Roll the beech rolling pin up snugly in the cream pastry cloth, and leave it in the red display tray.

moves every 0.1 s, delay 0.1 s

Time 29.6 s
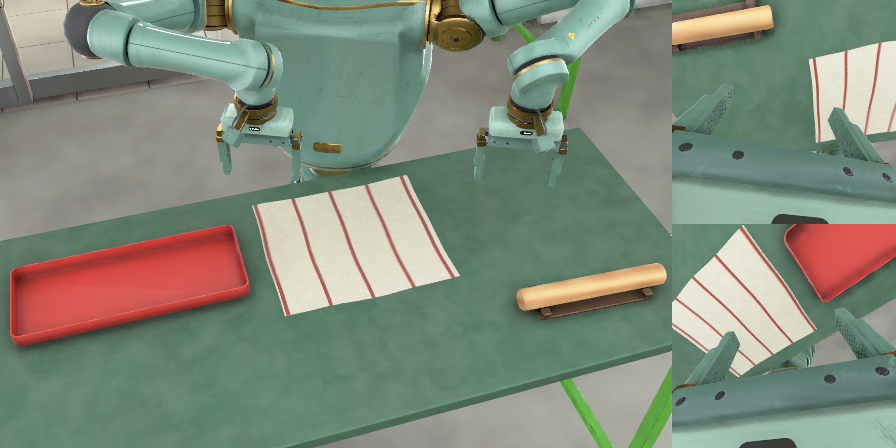C545 R465727502500600500401500514110e398671529 L572721493500600499401501514110e617656549

hold
R500497501 L500497501e497492502
R500491501e501487504 L500491501e491476505
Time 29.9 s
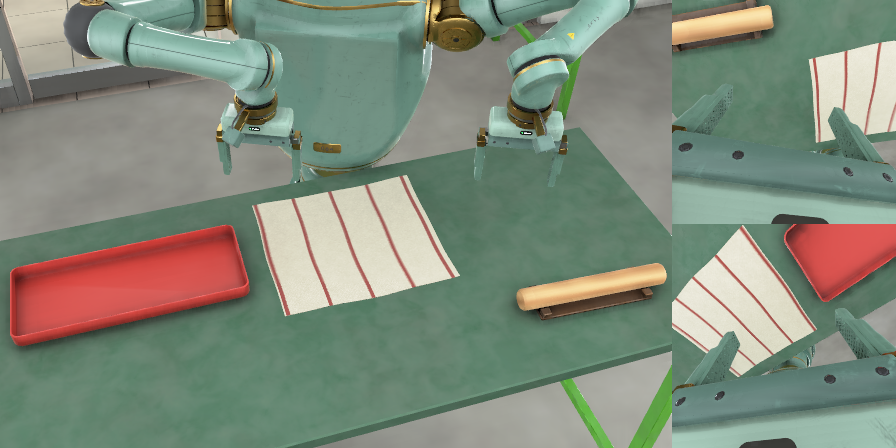C545 R465727502500600500401500514110e398671529 L572721493500600499401500514110e617655549

R500483501499500500500e503477507 L500482502499500500500e487464507
R500476502e503472508 L500476502e486460507
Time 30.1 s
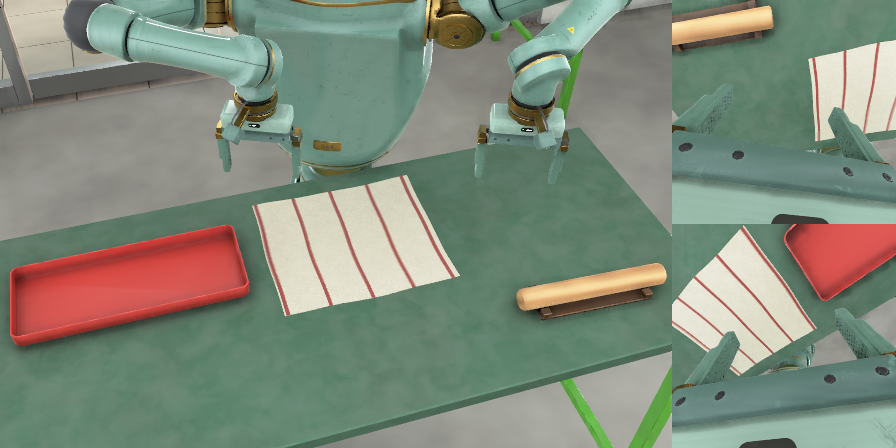C545 R465724502500600499401500514110e398669530 L572719493500600499401501514110e615651550

R500472502e503470509 L500472501e486461507
R500476501e503474508 L500476500e490468505
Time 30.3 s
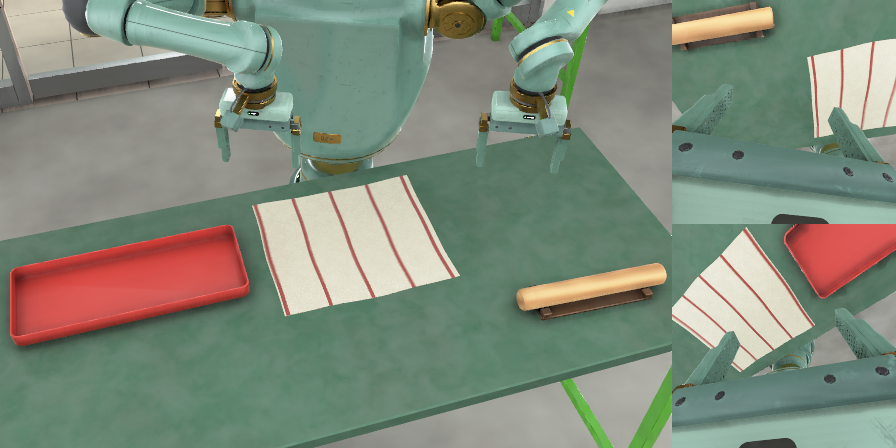C545 R465718502500600499401500514110e399663532 L572713493500600498401501514110e612642552

R500481500e503478506 L500480500e493473503
R500482500e503478505 L501482500e494475502
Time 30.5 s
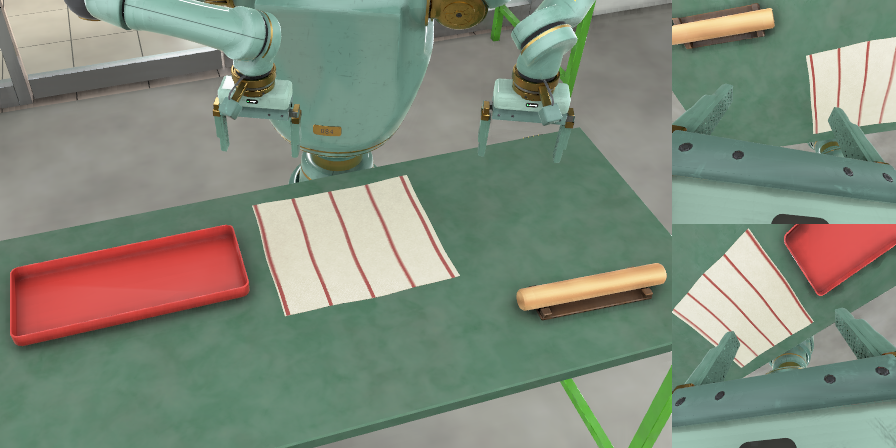C545 R465713502500600499401500514110e400657533 L572708493500600499401501514110e610635553

R500480500e503478505 L500481501e494475502
R500480500e503478505 L500480501e494475502
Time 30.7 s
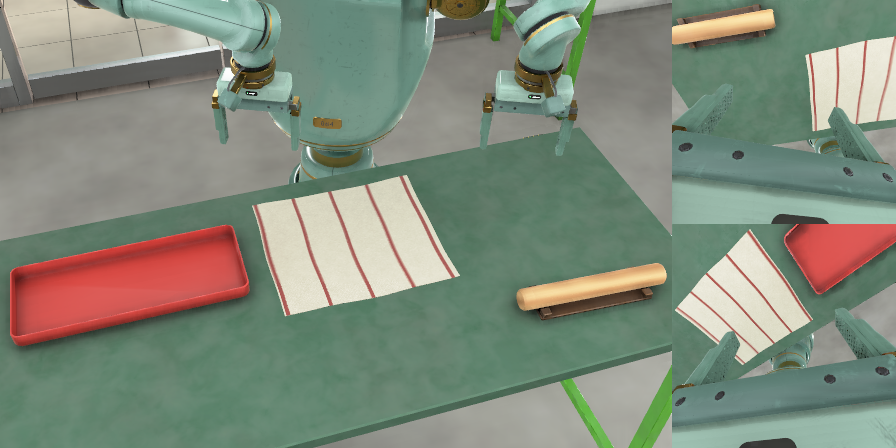C545 R465708502500600499401500514110e401649535 L572703493500600499401501514110e607626553

R500481500e503478505 L500480500e495476501
R500481500e503478505 L500481499e495476500
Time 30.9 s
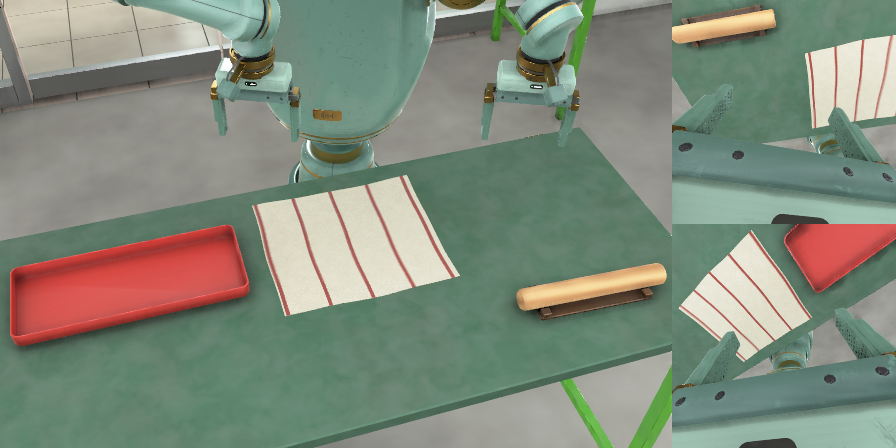C545 R465704502500600499401500514110e402644536 L572698493500600499401501514110e606621554

R500485500e503480504 L500485500e495478498
R500492500e502487502 L500492500e496485498
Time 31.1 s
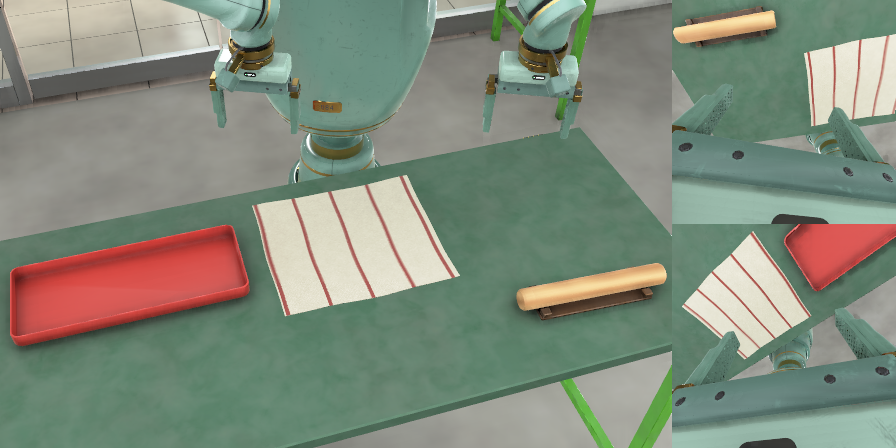C545 R465701502500600499401500514110e402642537 L572695493500600499401501514110e606618553

Re501494501
R500500500501500500500
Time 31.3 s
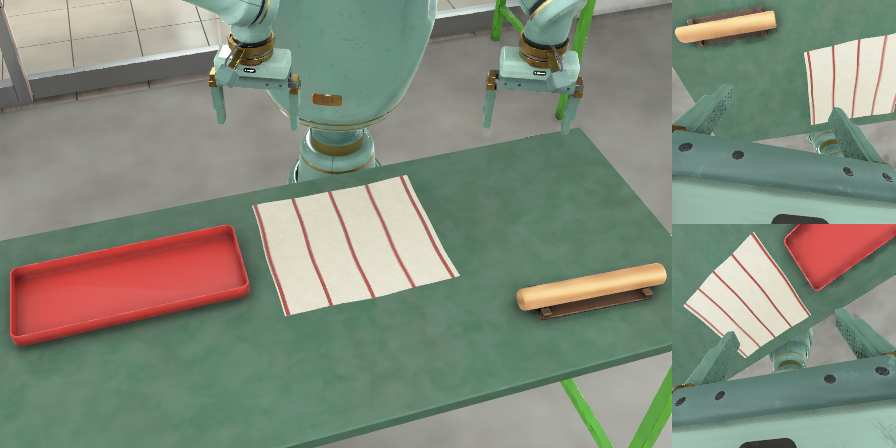C545 R465700502500600499401500514110e402639537 L572694493500600499401501514110e605614553

R500499500 L500499500
hold
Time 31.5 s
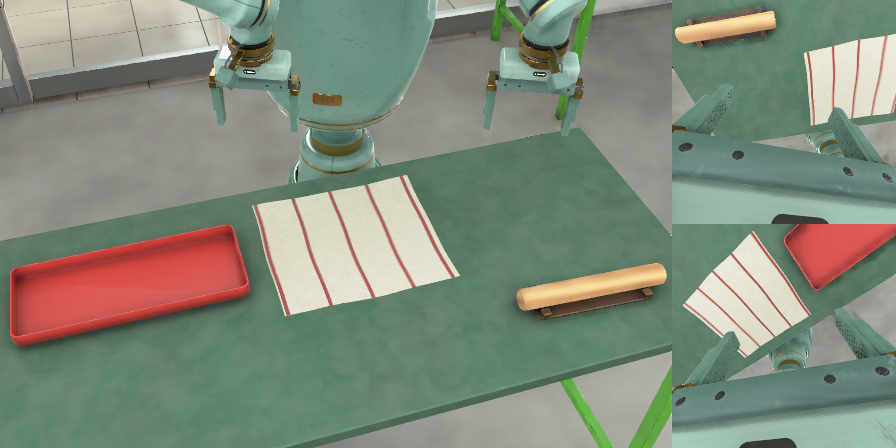C545 R465700502500600500401500514110e403638537 L572695493500600499401501514110e605614553

hold
L501499500
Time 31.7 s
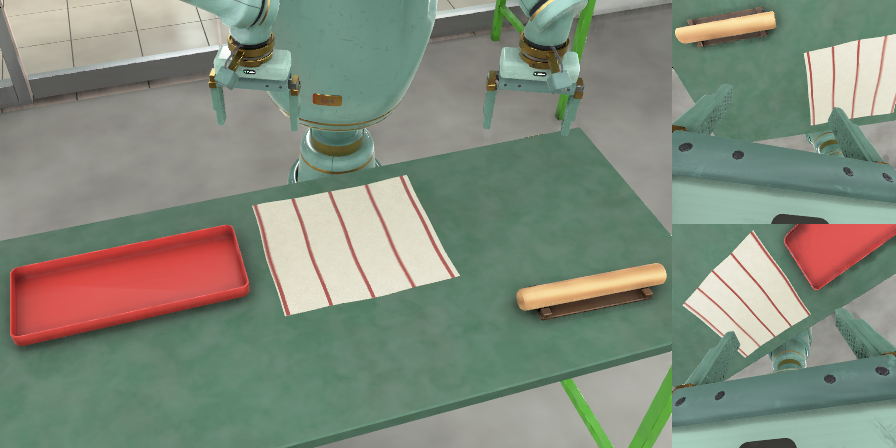C545 R465700502500600500401500514110e403638537 L572694493500600499401501514110e605614553

L507498499
L517495498498500500500
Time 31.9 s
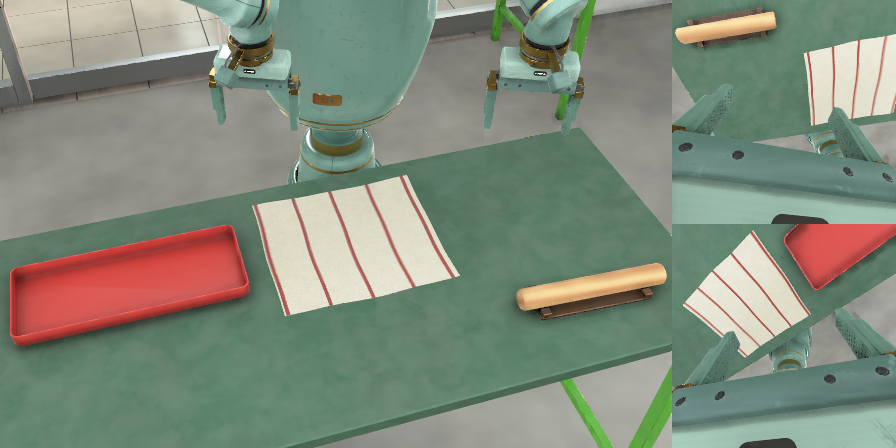C545 R465700502500600500401500514110e403638537 L573694492500600499401501514110e605614553

L529493497496501500500
L540493498495502500500e520510520
